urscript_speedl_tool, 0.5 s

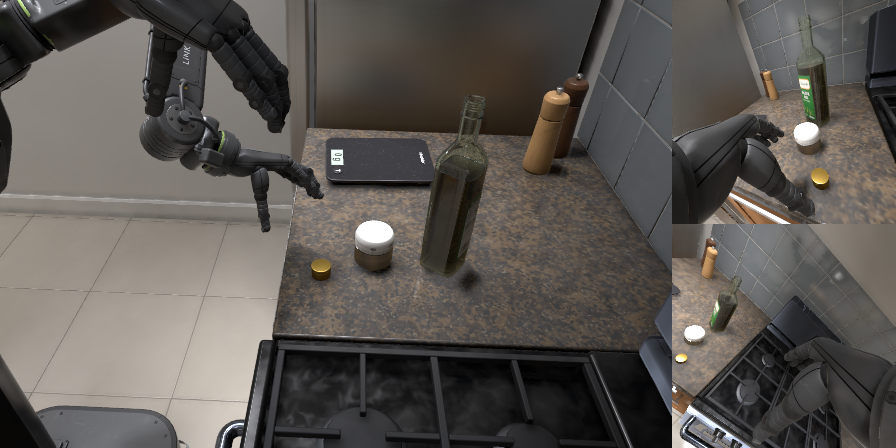R -92 186 382, 0 100 0, 100 0 -4, 81, tips 13 -10 103, 18 89 104, 3 90 105, -11 90 102, -24 88 86. L -55 460 614, 42 87 -26, -76 17 -63, 81, tips 13 9 104, 18 -88 105, 3 -88 105, -11 -89 102, -24 -87 86. Camera 570, 1 62 78, 100 -2 0

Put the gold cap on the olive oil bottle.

speedl(in_tool([0.000, 0.000, 0.000, 0.00, 0.00, 0.00]), a=5) # right
rq_move(0) # right
set_thumb([0.000, 0.000, 0.000]) # right
set_index([0.000, 0.000, 0.000]) # right
set_middle([0.000, 0.000, 0.000]) # right
set_ring([0.000, 0.000, 0.000]) # right
set_little([0.000, 0.000, 0.000]) # right
speedl(in_tool([-0.002, 0.001, 0.129, 0.00, 0.00, 0.00]), a=5) # left
rq_move(84) # left
set_thumb([0.000, -0.034, 0.000]) # left
set_index([0.000, 0.024, 0.000]) # left
set_middle([0.000, 0.024, 0.000]) # left
set_ring([0.000, 0.030, 0.000]) # left
set_little([0.001, 0.026, 0.008]) # left
